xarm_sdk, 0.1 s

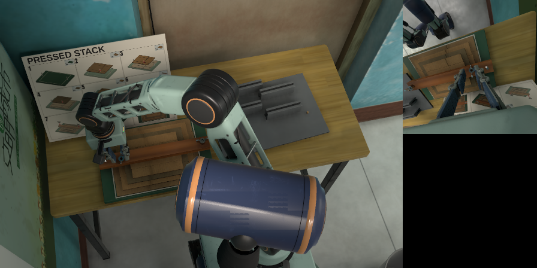R 374 347 869, 1 -8 -100, 4 100 -8, 26. Camera -247 237 2163, 44 -10 -89, -21 -98 0
arm.set_servo_cartesian([374.1, 346.7, 868.8, -175.4, 0.5, 177.9])
arm.set_gripper_position(162)

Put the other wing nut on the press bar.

arm.set_servo_cartesian([376.9, 345.6, 868.8, -179.2, 0.1, 170.9])
